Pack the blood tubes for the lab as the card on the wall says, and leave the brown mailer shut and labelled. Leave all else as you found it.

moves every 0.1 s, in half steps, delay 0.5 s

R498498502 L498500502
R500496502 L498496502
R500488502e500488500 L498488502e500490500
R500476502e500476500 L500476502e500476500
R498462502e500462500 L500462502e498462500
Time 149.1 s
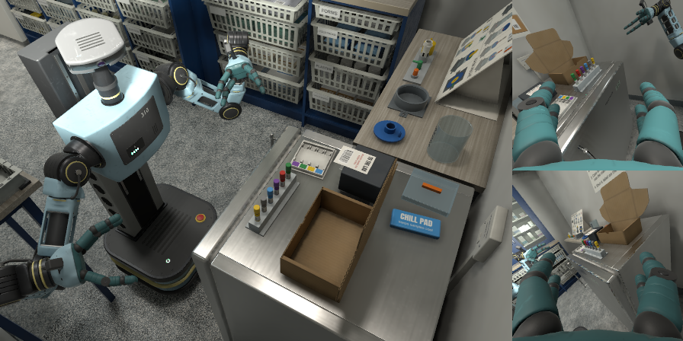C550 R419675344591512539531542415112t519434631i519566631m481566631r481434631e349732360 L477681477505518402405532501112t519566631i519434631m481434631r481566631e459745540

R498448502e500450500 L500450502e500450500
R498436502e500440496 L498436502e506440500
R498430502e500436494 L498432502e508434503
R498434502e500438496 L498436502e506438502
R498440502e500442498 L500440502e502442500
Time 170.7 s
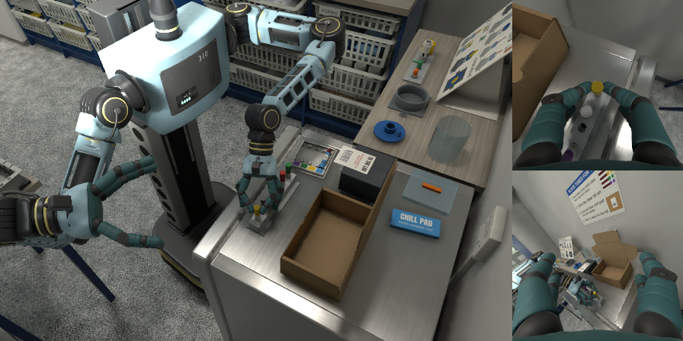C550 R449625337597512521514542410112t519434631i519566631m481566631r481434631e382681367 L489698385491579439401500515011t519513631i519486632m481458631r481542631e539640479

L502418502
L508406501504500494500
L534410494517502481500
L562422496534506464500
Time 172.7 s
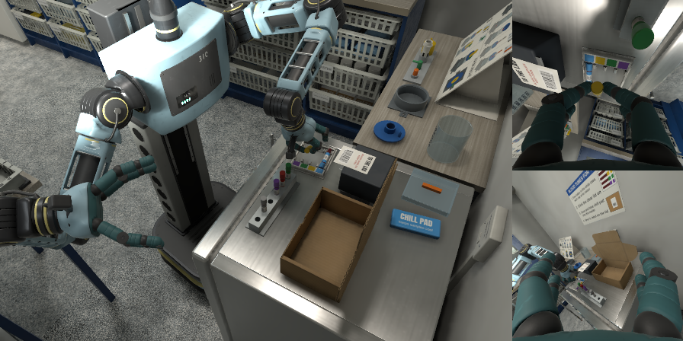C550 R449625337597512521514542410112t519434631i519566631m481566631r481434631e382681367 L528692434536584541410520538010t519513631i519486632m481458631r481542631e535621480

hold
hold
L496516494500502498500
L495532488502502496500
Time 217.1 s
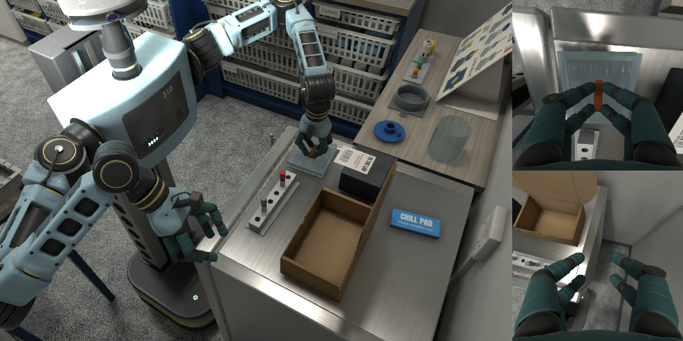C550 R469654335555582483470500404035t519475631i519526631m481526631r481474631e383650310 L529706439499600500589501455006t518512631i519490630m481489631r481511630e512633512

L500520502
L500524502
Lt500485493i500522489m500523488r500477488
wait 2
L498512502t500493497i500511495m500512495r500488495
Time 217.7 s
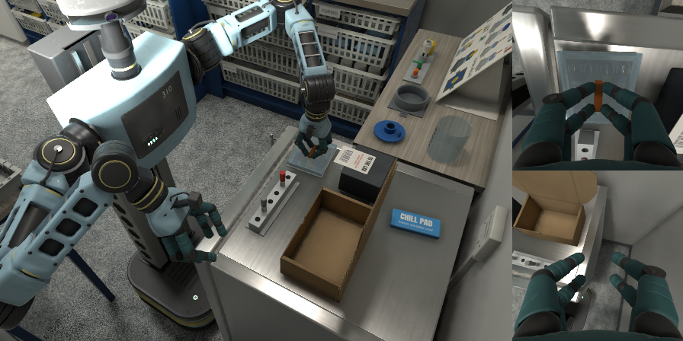C550 R468654335555582483470500404035t519475631i519526631m481526631r481474631e383650310 L529706439500600500589500455006t518512630i519490630m481489631r481512630e513634512

L498500502500500500500t500500501i500501500m500500501r500501500
L498482502t500502500i500498500m500498500r500502500
L498460504t500504500i500496500m500495500r500504500
L502428506502506498500t500511500i500488500m500488500r500510500e491476507
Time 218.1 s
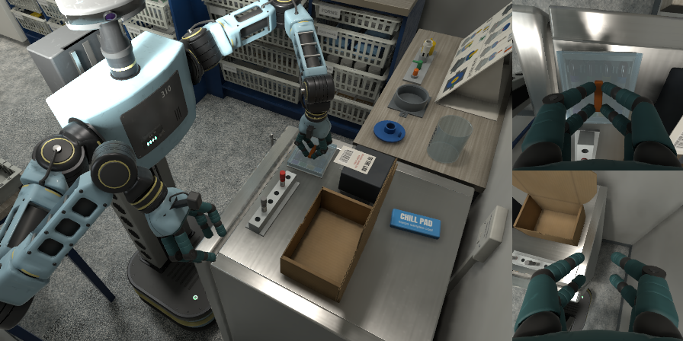C550 R468654335555582483470500404035t519475631i519526631m481526631r481474631e383650310 L529706439500600500589500455006t519512630i519490630m481489630r481511630e513634512

L509404513502516496500t500523500i500475500m500476500r500522500
L540400531507542490500t500532500i500467500m500467500r500532500
L569410549511564487500t500529500i500468500m500469500r500531500
L583432555513570487500r500522500
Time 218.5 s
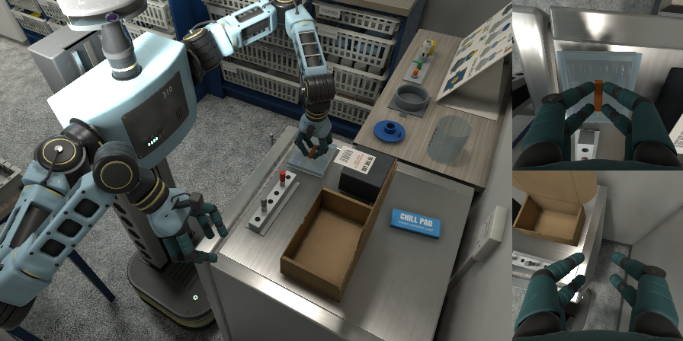C550 R469655334555582483470500404035t519475631i519526631m481526631r481474631e383650310 L530703439499600500589500455012t519515630i519487630m481486631r481515631e512634512

L575454549511562487500
L550474531507540490500
hold
hold
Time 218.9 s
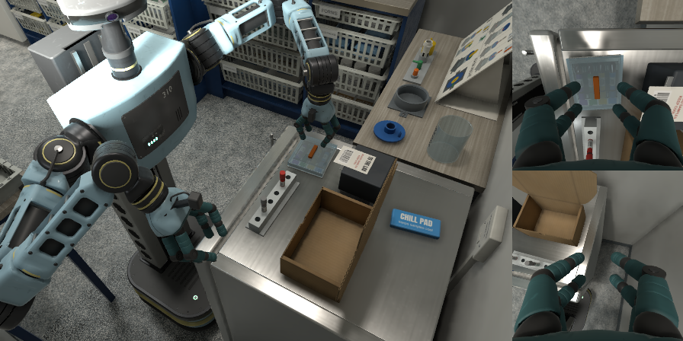C550 R468654334555582483470500404035t519475631i519526631m481526631r481474631e383650310 L536688444505600503576498435077t518548631i519455631m481455632r481545631e510630515

L502498502
hold
hold
B499501497
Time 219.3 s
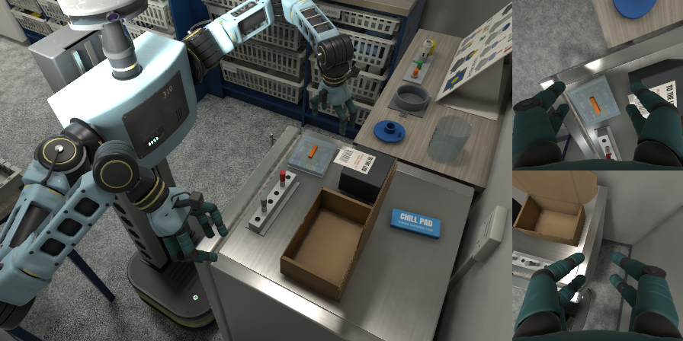C550 R469654335555582483470500404035t519475631i519526631m481526631r481474631e383650310 L544684449510599504560498420089t518553631i519448631m481448631r481552631e508631517

B497504488
B494509474
B492514460
B489518448
B487521439
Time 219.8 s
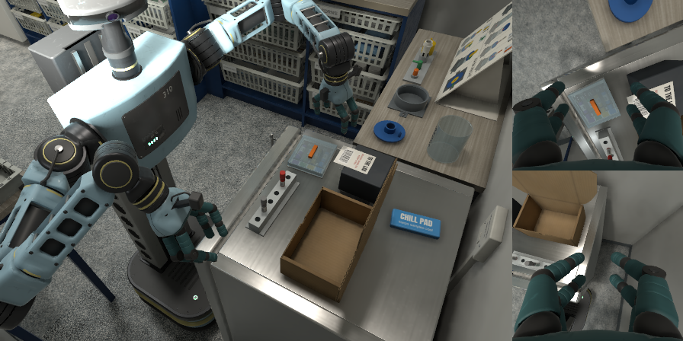C550 R468654335555582483470500405035t519475631i519526631m481526631r481474631e383650311 L545683449511599505560498420089t518553631i519447631m481448631r481553631e509631517

B485524430
B485526424
B484527420
B484527420
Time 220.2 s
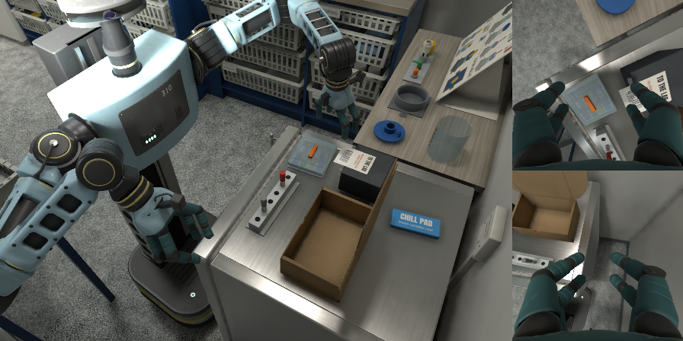C550 R458654335553582477461500408035t519475631i519526631m481526631r481474631e370650320 L545683441511599504551498414089t518553631i519447631m481448631r481553631e516631512

B484527422
B485526427
B487523433
B488520442
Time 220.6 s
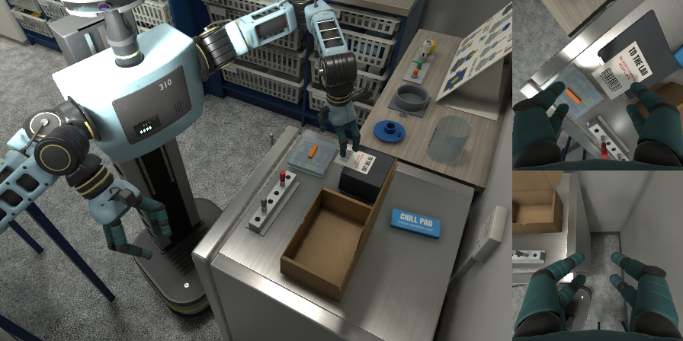C550 R435654338547582467442500418035t519475631i519526631m481526631r481474631e346650342 L544683424512599501532498405089t518553631i519447631m481448631r481553631e530631500

B490516454
B493511467
B496506480
hold
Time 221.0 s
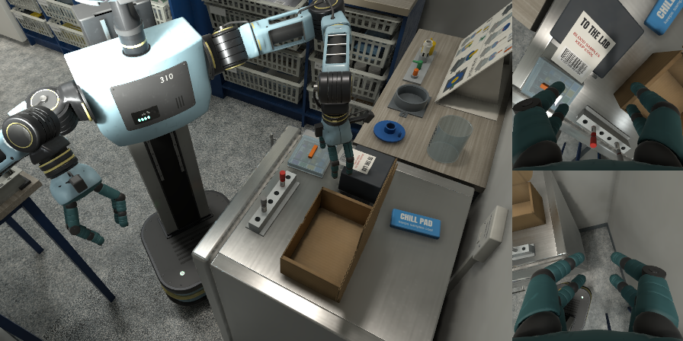C550 R413654348538582457425500434035t519475631i519526631m481526631r481474631e329650369 L538683406511599499509497400089t518553631i519447631m481448631r481553631e541631484

hold
hold
hold
hold
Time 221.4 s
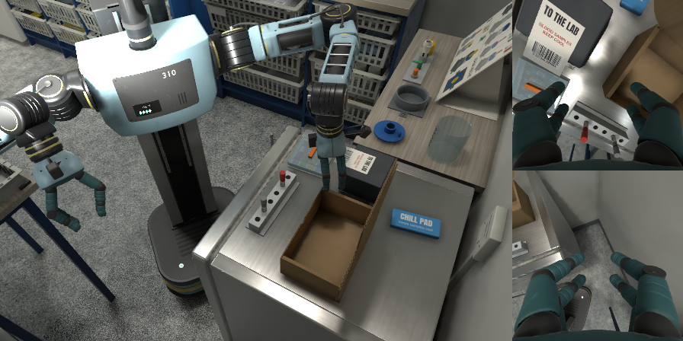C550 R406654353534582454420500441035t519475631i519526631m481526631r481474631e322650384 L535683400511599498501497400089t518553631i519447631m481448631r481553631e546631476

L515484517504502502500
L536468534506506504500
L569450555510510507500
L598444568512512507500
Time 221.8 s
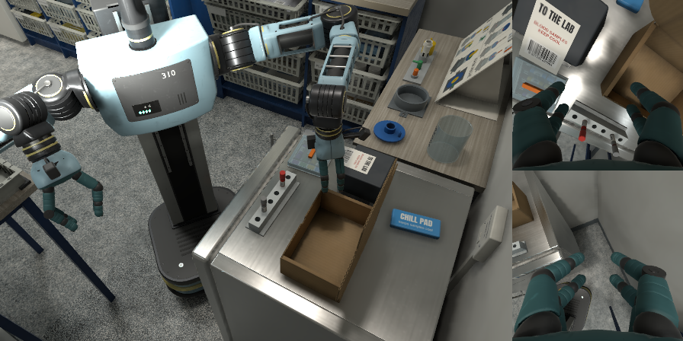C550 R405655352534582454420500441035t519475631i519526631m481526631r481474631e322650384 L535683400511599498501498400089t518553631i519447631m481448631r481553631e546631476

L624452570514516507500
L642466561512518505500
L652492540508520501500
L655516514504522496500
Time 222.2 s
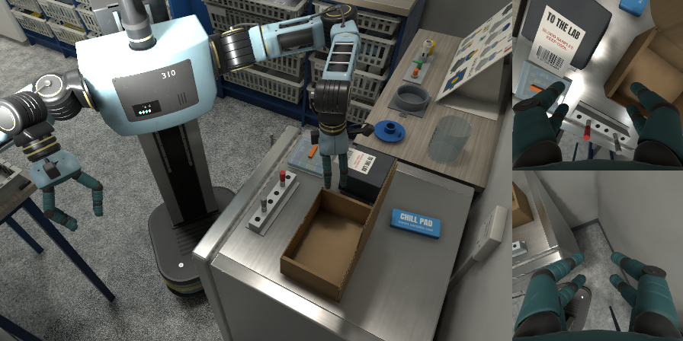C550 R405655352534582454420500441035t519475631i519526631m481526631r481474631e322650384 L539680404509600500498500400089t518553631i519447631m481448631r481553631e546632480

L648540482499522492500e501486460
L635558453495522490500
L617570423491522485500
L598578404489520483500
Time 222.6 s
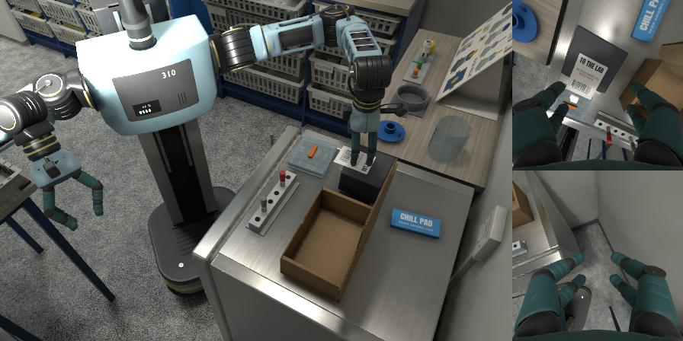C550 R405654353534582454420500441035t519475631i519526631m481526631r481474631e322650384 L560673414505600505489505401089t518553631i519447631m481448631r481553631e546635485

L576582387487520483500
L556580381487518483500
L537568394489514485500
L524552415491510487500
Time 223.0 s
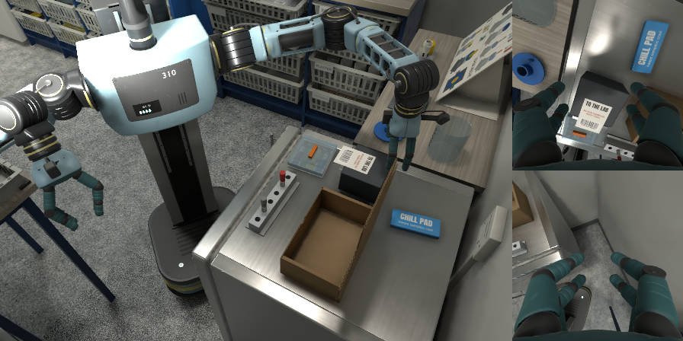C550 R405654353534582454420500441035t519475631i519526631m481526631r481474631e322650384 L583681409508600503477504403089t518553631i519447631m481448631r481553631e546633477

L513532447493506490500
hold
L501506490
hold
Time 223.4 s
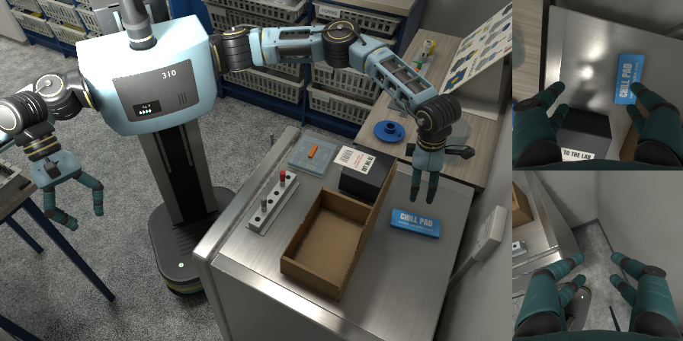C550 R405654353534582454420500441035t519475631i519526631m481526631r481474631e322650384 L594694391515599496468501405089t518553631i519447631m481448631r481553631e543635457

hold
hold
hold
hold
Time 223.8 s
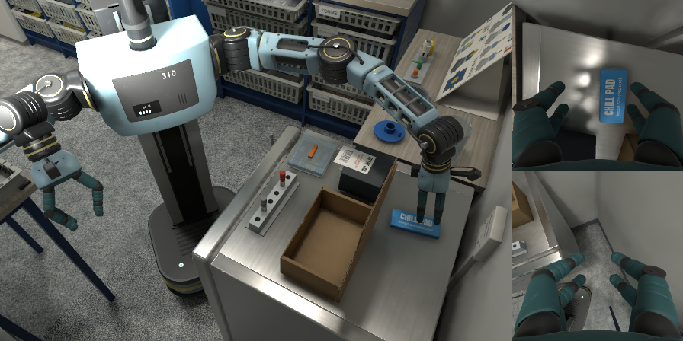C550 R405654353534582454420500441035t519475631i519526631m481526631r481474631e322650384 L596698384519598493465500406089t518553631i519447631m481448631r481553631e541638450

L496496502
hold
hold
hold
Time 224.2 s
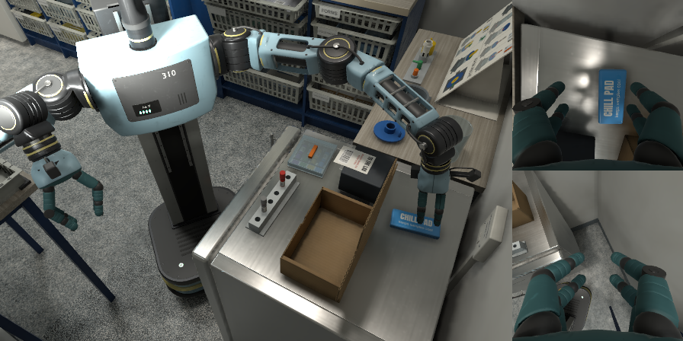C550 R405654353534582454420500441035t519475631i519526631m481526631r481474631e322650384 L596698384520598493465500406089t518553631i519447631m481448631r481553631e541638450

Lt500492500i500507500m500505500r500503500
Li500510501m500510501r500501501
Li500510501m500510501r500501501
Lt500497500i500510501m500510501r500501501
Li500510500m500510500r500503500
Li500510500m500510500
Li500510500m500510500r500504500
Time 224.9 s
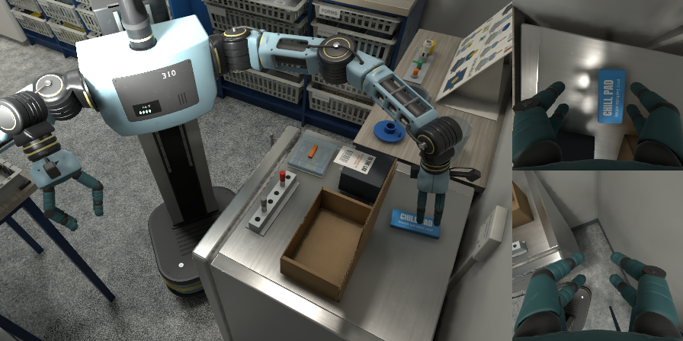C550 R405654353534582454420500441035t519475631i519526631m481526631r481474631e322650384 L596698384520598493465500406084t518549631i519450631m481449631r481554631e541637450

Li500509499m500508500
Li500509499m500508500r500503500
Li500508499m500507500r500504499
Li500507500m500507500r500504499
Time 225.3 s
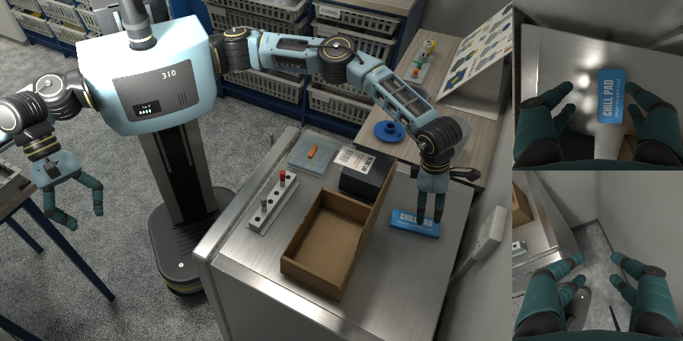C550 R405654353534582454420500441035t519475631i519526631m481526631r481474631e322650384 L596698384520598493465500406067t519545631i519461632m481461632r481556632e541637450

Lm500507500r500504499
Lm500507499
Lm500507500r500503500
Lt500507501m500507500
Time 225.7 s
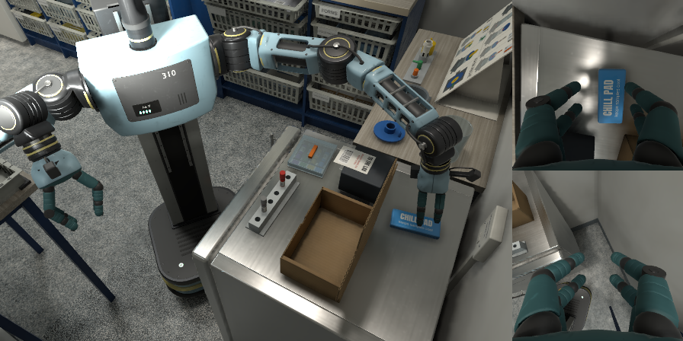C550 R405654353534582454420500441035t519475631i519526631m481526631r481474631e322650384 L596698384520598493465500406057t519545631i519472631m481470632r481559632e541637450

Lt500506501m500506499r500503499
Lt500506501m500507499r500504499
Lt500506501m500505499
Lt500506500
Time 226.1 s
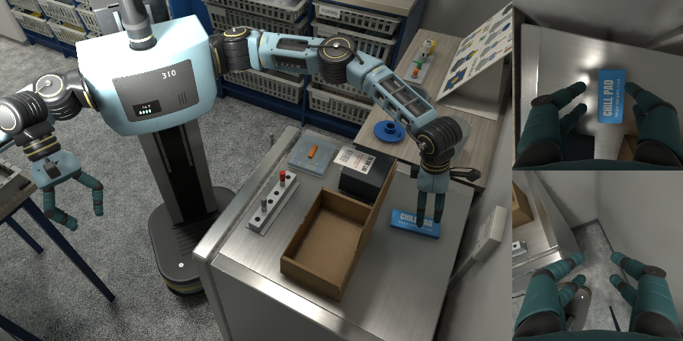C550 R405654353534582454420500441035t519475631i519526631m481526631r481474631e322650384 L596698384520598493465500406051t519545631i519477631m481479632r481564631e541637450

Lt500507500
Lt500507499
Lt500507499
Lt500507499
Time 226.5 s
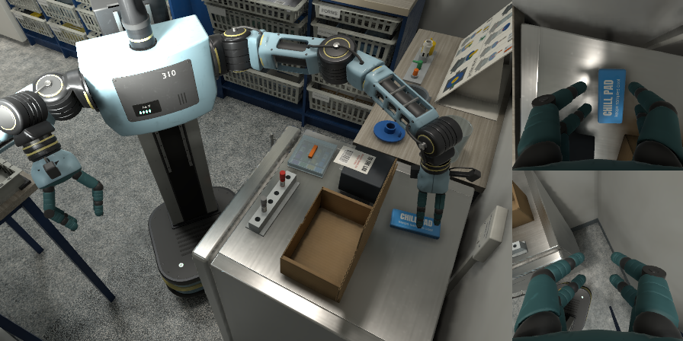C550 R405654353534582454420500441035t519475631i519526631m481526631r481474631e322650384 L596698384520598493465500406058t518551632i519477631m481485632r481567631e541637450

Lt500506499
Lt500505499
hold
hold
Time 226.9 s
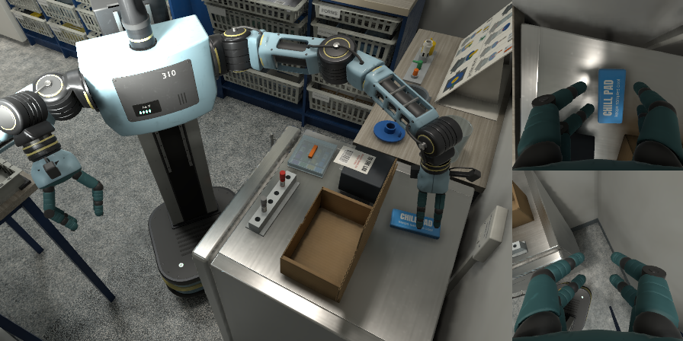C550 R405654353534582454420500441035t519475631i519526631m481526631r481474631e322650384 L596698384520598493465500406066t518560632i519477631m481488631r481569630e541637450

L498518504
L500538504
L500552506
L500554504
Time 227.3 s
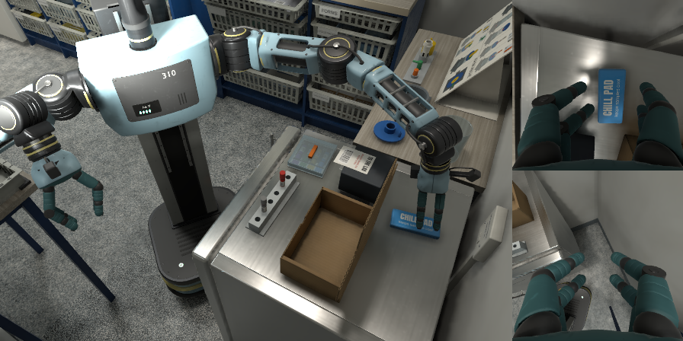C550 R405654353534582454420500441035t519475631i519526631m481526631r481474631e322650384 L596698384520598493465500406074t518568630i519477631m481488631r481569630e541637450

L500548504
L498540502
L498526502
hold
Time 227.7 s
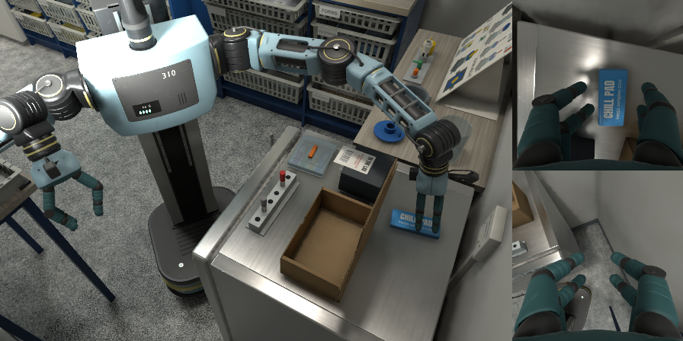C550 R405654353534582454420500441035t519475631i519526631m481526631r481474631e322650384 L596703384519598493465500406075t518568630i519477631m481488631r481569630e541639450

hold
hold
hold
Lm500508497
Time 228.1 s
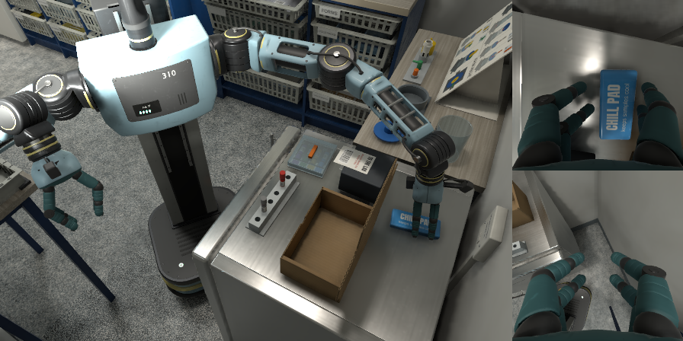C550 R405654353534582454420500441035t519475631i519526631m481526631r481474631e322650384 L596710384519598493465500406075t518568630i519477631m481488631r481569630e541643449

hold
Lm500508497
hold
Lm500503499
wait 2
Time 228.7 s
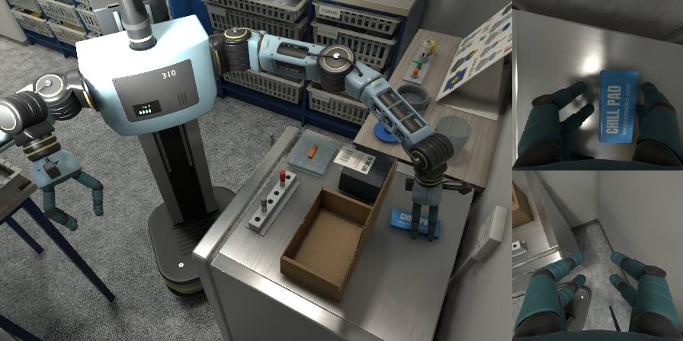C550 R405654353534582454420500441035t519475631i519526631m481526631r481474631e322650384 L596711384520598493465500406075t518568630i519477631m481492630r481569630e541643449

hold
hold
Lr500500499
hold
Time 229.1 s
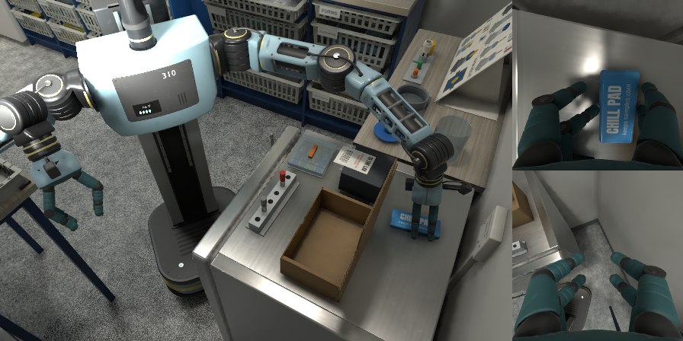C550 R405654353534582454420500441035t519475631i519526631m481526631r481474631e322650384 L596711384520598493465500406075t518568630i519477631m481496628r481569630e541643449

hold
Lr500497501
Lr500496501
hold
Lr500496501
Lr500495501
Lm500502500r500494502
Lm500503499
hold
Lm500505497
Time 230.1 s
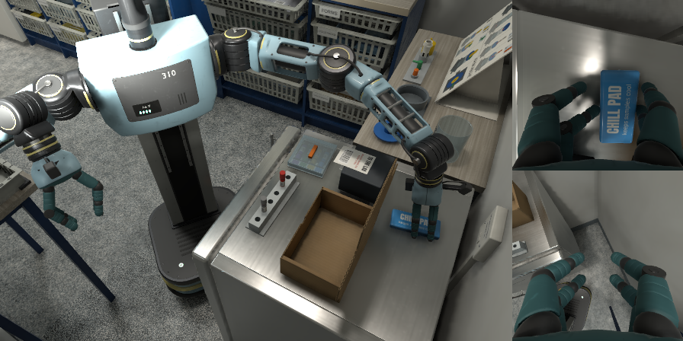C550 R405654353534582454420500441035t519475631i519526631m481526631r481474631e322650384 L596711384520598493465500406075t518568630i519477631m481496628r481566630e541643449

Lm500506497
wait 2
L498496502
L498490502
L498480502
L498470504
L498462504
L498464502
hold
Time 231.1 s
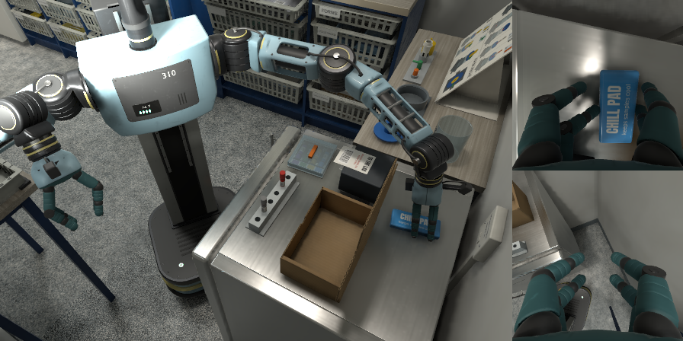C550 R405654353534582454420500441035t519475631i519526631m481526631r481474631e322650384 L596711384520598493465500406075t518568630i519477631m481497628r481565630e541643449

hold
hold
hold
L497472510500498498500
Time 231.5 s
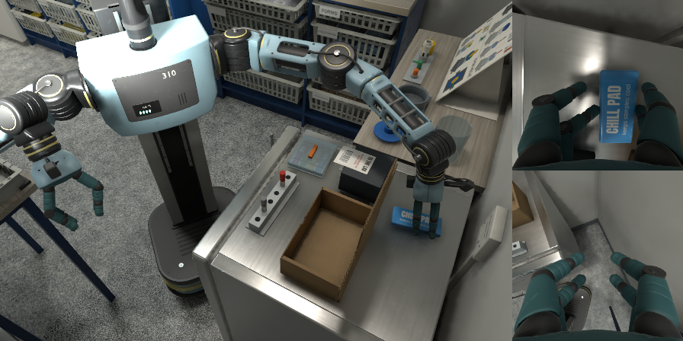C550 R405654353534582454420500441035t519475631i519526631m481526631r481474631e322650384 L596706384520598493465500406075t518568630i519477631m481497628r481565630e541641450

L499446522498492496500
L499420552497480492500e522454566
L493408582497466488500
L467412606497454488500
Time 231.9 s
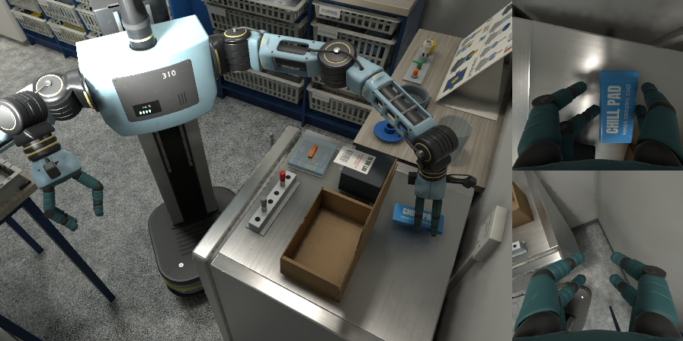C550 R405654353534582454420500441035t519475631i519526631m481526631r481474631e322650384 L596705384520598493465500406075t518568630i519477631m481497628r481565630e541640450

L436424614499448492500
L405444608498446496500
L381460599500446498500
L365472579502452500500
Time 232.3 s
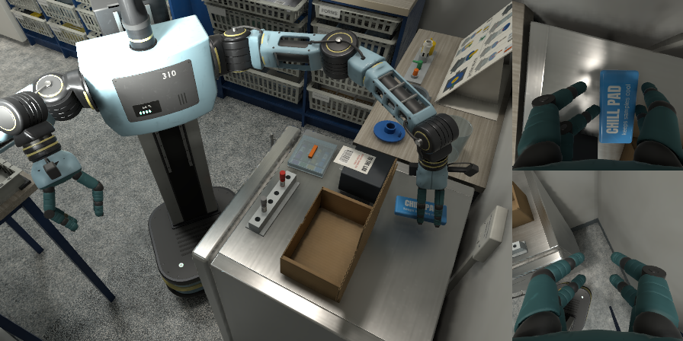C550 R405655352534582454420500441035t519475631i519526631m481526631r481474631e322650384 L596694390524597494473500404075t518568630i519477631m481497628r481565630e544634460

L354478557502462498500
L355486513502482496500
L358490467502502494500
L369498425503522492500e495448422
